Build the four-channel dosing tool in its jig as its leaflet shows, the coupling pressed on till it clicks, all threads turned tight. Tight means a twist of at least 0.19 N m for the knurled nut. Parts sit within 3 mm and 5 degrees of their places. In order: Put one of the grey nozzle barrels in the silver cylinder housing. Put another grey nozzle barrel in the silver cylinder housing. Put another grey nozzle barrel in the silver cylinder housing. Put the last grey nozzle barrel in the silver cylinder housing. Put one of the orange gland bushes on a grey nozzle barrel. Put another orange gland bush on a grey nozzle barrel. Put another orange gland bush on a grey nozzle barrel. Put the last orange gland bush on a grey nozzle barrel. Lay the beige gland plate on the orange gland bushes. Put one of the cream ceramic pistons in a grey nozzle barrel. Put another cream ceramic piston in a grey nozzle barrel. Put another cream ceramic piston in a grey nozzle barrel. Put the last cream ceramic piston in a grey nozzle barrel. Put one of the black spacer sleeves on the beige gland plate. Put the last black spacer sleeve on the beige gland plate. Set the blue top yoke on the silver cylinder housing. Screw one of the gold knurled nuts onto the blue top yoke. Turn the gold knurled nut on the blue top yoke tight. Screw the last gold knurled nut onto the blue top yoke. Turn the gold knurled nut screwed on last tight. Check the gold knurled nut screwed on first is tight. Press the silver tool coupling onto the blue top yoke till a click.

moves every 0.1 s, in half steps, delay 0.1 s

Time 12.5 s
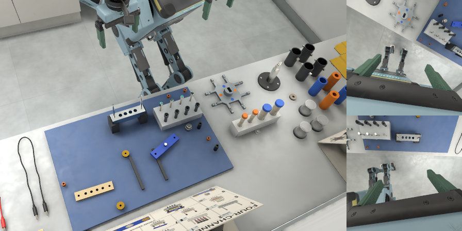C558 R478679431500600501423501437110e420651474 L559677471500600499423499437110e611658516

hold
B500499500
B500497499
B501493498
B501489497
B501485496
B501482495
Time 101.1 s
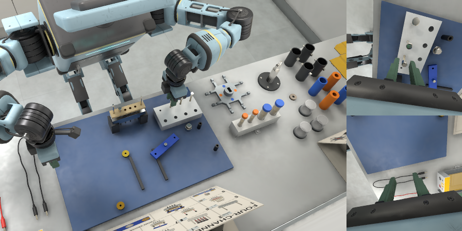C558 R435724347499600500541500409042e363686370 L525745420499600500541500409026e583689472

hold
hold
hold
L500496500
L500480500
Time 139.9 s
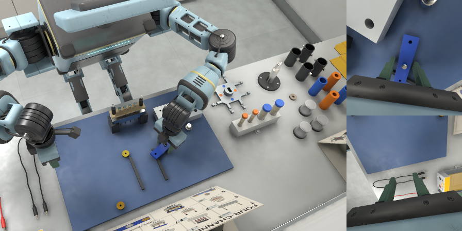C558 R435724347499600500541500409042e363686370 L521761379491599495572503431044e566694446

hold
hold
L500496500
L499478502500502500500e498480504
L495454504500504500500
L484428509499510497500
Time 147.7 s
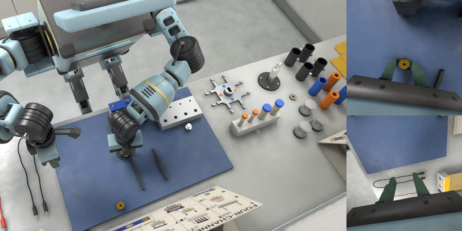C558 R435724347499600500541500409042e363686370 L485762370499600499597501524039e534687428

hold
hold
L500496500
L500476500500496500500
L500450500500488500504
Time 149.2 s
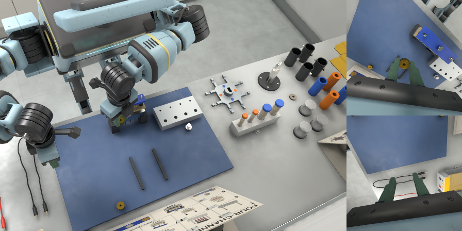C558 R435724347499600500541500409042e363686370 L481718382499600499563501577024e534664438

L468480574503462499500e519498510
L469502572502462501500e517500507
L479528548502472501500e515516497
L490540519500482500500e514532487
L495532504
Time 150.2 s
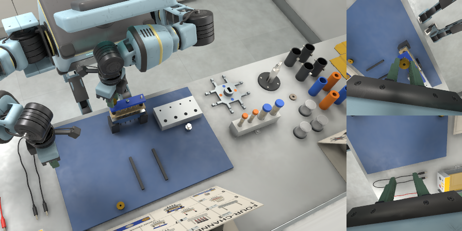C558 R435724347499600500541500409042e363686370 L474720399500600499535501594024e540667438

L498516499
L500516500
L500514500
L500510500500508500500
L500504500500544500500
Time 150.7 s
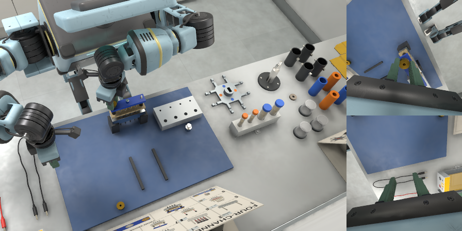C558 R435724347499600500541500409042e363686370 L473724399499600500535500594024e540669438

L500500500500584500500
L500500500500604500500
L500502500500606500500
L500502500500606500500
L500502500500606500500
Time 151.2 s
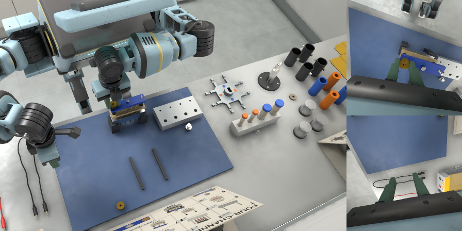C558 R435724347499600500541500409042e363686370 L473724399499600500592501540024e541675435

L500502500500608500500
L501502498500608500500
L501502498500606500500
L501502498500606500500
L500502500500606500500e499508497
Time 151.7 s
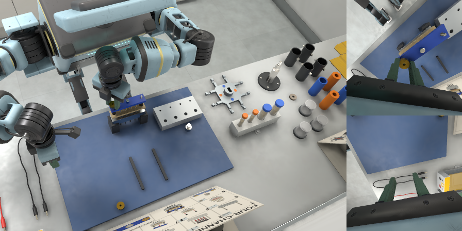C558 R435724347499600500541500409042e363686370 L473724399499600500583501445024e542682432

L500502500500608500500e501492503
L500502500500608500500
L501502498500606500500e499506497
L501502498500606500500e499494502
L500502500500608500500
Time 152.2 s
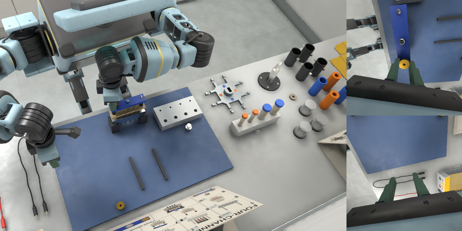C558 R435724347499600500541500409042e363686370 L473724399499600500500500400024e542684432

L500502500500608500500
L501502498500608500500e498498499
L501502498500606500500e501492503
L500502500500606500500
L500502500500608500500e501494503
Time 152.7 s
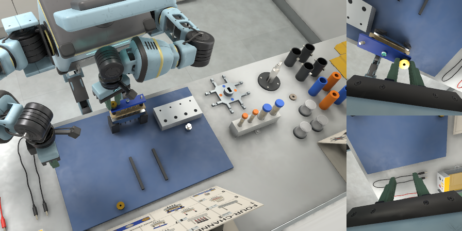C558 R435724347499600500541500409042e363686370 L473724399499600500416499445024e542683432

L500502500500608500500
L500502500500606500500e499508497
L501502498500608500500e501494503
L501502498500608500500
L500502500500600500500e501506498
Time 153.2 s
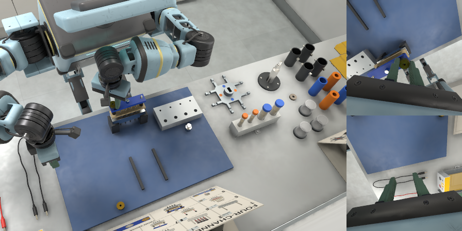C558 R435724347499600500541500409042e363686370 L473724399499600500409499541024e541683432

L500502500500564500500
hold
hold
hold
L500502500500500500510
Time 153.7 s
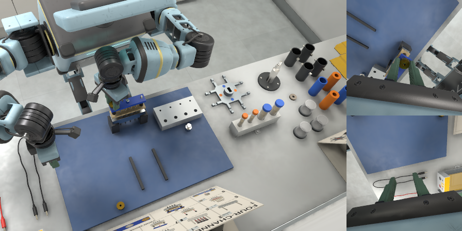C558 R435724347499600500541500409042e363686370 L473724399500600500430500572024e541684432

hold
hold
hold
L500500500500492500500
L500500500500456500500
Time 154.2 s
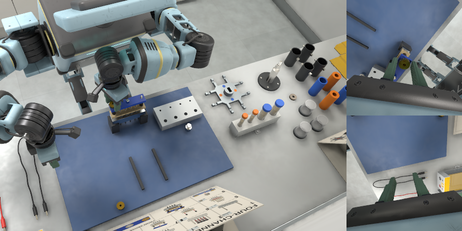C558 R435724347499600500541500409042e363686370 L473725399500600500430500571034e541684432

L500498500500418500500
L500498500500400500500
L500500500500396500500e502474510
L500500500500394500500
L500498500500394500500
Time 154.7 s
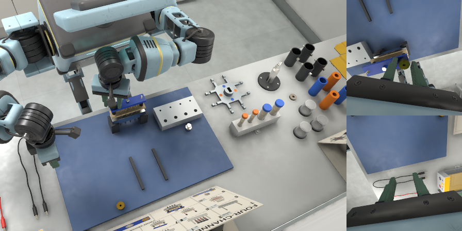C558 R435724347499600500541500409042e363686370 L473725399499600500400499501034e542680433

L500498500500396500500e499474511
L500500500500396500500
L500500500500396500500
L500500500500396500500e495468513
L500500500500396500500
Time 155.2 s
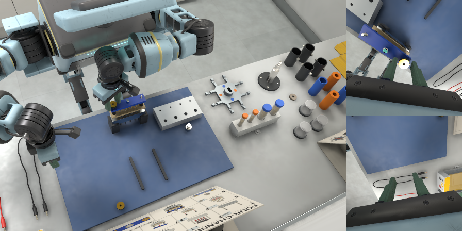C558 R435724347499600500541500409042e363686370 L473724399499600500443500418034e541674435

L500498500500396500500
L500498500500394500500
L500498500500394500500e489464517
L500500500500396500500
L497500501500396500500
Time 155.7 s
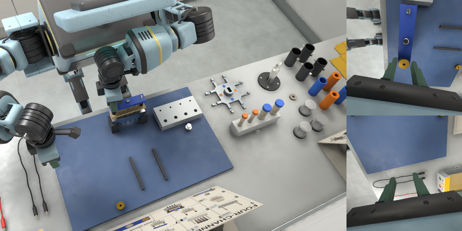C558 R435724347499600500541500409042e363686370 L473724399499600500536500407034e539665439

L500500500500396500500e495490504
L500498500500396500500e501502498
L500500500500396500500e500500500
L500500500500396500500e499498502
L500500500500394500500e499498502
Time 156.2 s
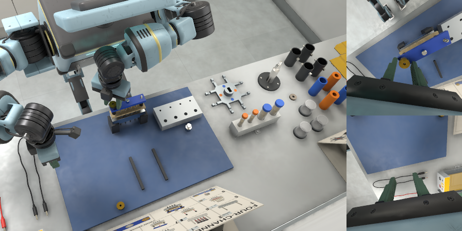C558 R435724347499600500541500409042e363686370 L473724399499600500597501477034e538662441

L500498500500394500500e501502498
L500500500500396500500
L500500500500396500500e498500499
L500500500501396498500e498502499
L501500498500394500500e501504498
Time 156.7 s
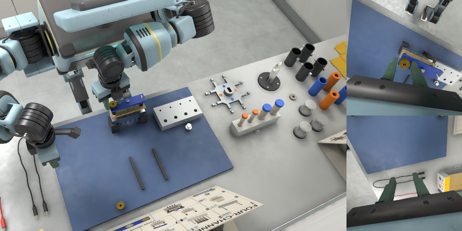C558 R435724347499600500541500409042e363686370 L473724399499600500574501568034e537661441

L500498500500394500500
L499498502500402500500
L500500500500440500500
L500500500500478500500
hold
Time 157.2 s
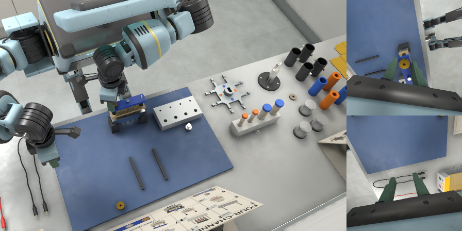C558 R435724347499600500541500409042e363686370 L473724399499600500507500600034e536658443

L500500500
L500500500500500500466
hold
L500500500
hold
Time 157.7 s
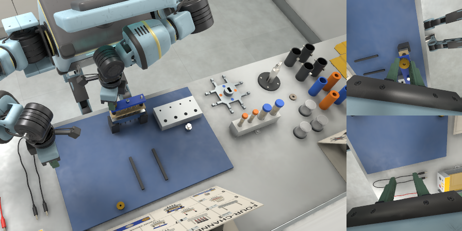C558 R435724347499600500541500409042e363686370 L473724399499600500506500600025e536658443

L500500500500508500500
L500502500502544501500e523550474
L500502500502582501500e531576462
L501502498500600500500
L501502498500606500500
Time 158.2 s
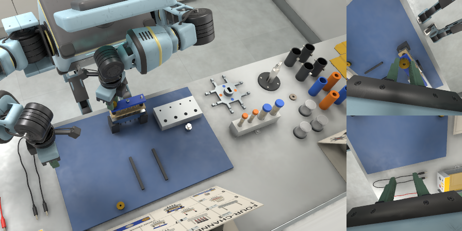C558 R435724347499600500541500409042e363686370 L473724399499600501545500589024e539666439

L500502500500606500500
L500502500500606500500
L500502500500606500500e504520493
L501502498500606500500
L501502498500606500500
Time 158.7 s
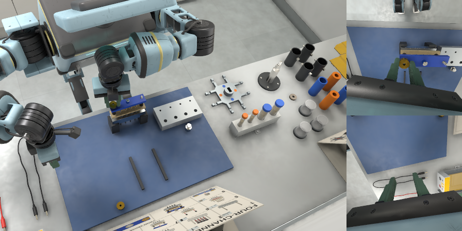C558 R435724347499600500541500409042e363686370 L473724399499600500599501512024e541674435

L499502497500606500500e500520491
L498502499500604500500
L500504500500604500500
L500504500499606502500
L499504497500606500500
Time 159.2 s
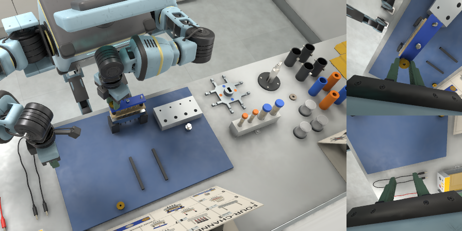C558 R435724347499600500541500409042e363686370 L473724399499600500566500425024e542680433

L499504497500606500500e498514495
L498504499500606500500e501494503
L498504499499604502500
L500504500500604500500e501508498
L500504500502606501500e499506497
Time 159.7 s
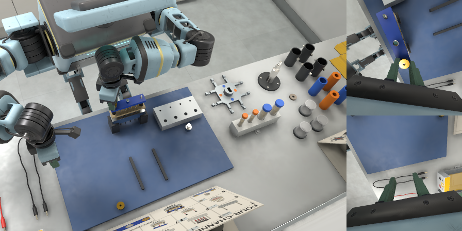C558 R435724347499600500541500409042e363686370 L473724399499600500475500403024e542683432

L500504500500606500500e500498500
L500504500500606500500e499492502
L500504500500606500500
L500504500500606500500e499508497
L500504500500606500500e499494502
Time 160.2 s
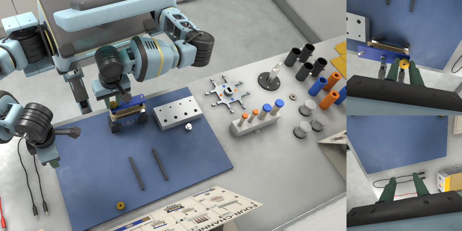C558 R435724347499600500541500409042e363686370 L473724399499600500405499467024e542683432

L500504500500604500500
L500504500500604500500
L502504501500606500500
L502504501500598500500
L502504501500562500500
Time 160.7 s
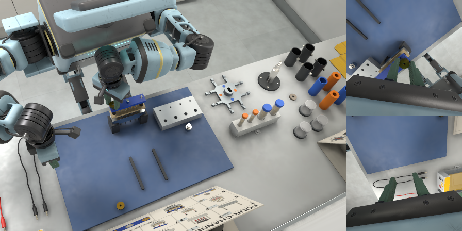C558 R435724347499600500541500409042e363686370 L473724399499600500420499560024e541686431

hold
hold
hold
L503504499501500498510
hold
hold
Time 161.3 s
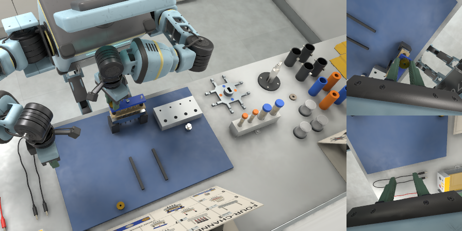C558 R435724347499600500541500409042e363686370 L473724399499600500432500573025e541688431

hold
L499500502500476500500e503490504
L499500502500434500500
L500498500500406500500
L498500499500396500500e501478507
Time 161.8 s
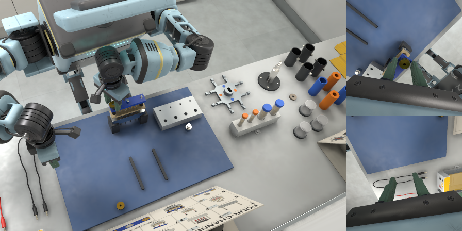C558 R435724347499600500541500409042e363686370 L473724399500600500418500557034e542686431

L498500499500394500500
L500500500500394500500
L500500500500394500500e502474510
L500498500500394500500
L500498500500394500500
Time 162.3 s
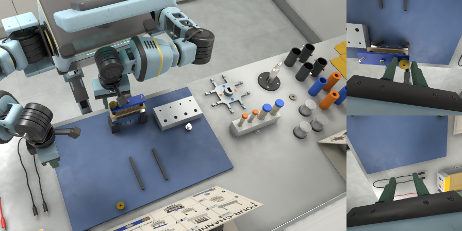C558 R435724347499600500541500409042e363686370 L473725399499600500407500464034e541680433

L500500500500396500500
L500500500500396500500e498470512
L500500500500394500500
L500500500500394500500
L499500502500394500500
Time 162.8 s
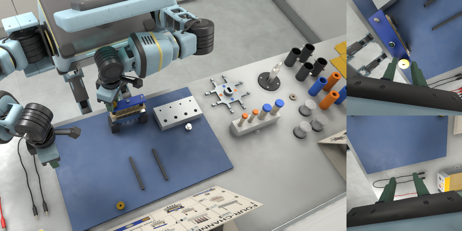C558 R435724347499600500541500409042e363686370 L473724399500600500478500402034e541673436

L500500500500394500500e493468514
L498500499500396500500
L500498500500396500500
L499500502500394500500e487466516
L499500502500394500500
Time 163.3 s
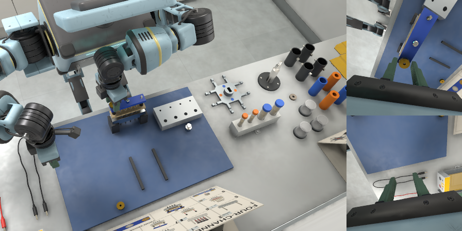C558 R435724347499600500541500409042e363686370 L473724399499600500569501427034e539665439

L497500501500398500500
L500500500500400500500e493488505
L501500498500400500500e500500500
L501500498500400500500e500500500
L500500500500400500500e501502498
